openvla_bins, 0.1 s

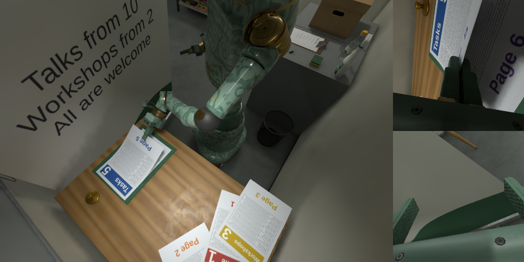R -74 -549 1272, -88 8 46, 40 -38 83, 110. L -246 31 870, -52 84 16, 34 4 94, 2. Base. Camera 861, 1 -50 -87

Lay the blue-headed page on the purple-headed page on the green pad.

128 128 128 128 128 128 255 132 130 139 133 131 126 0 128 128 128
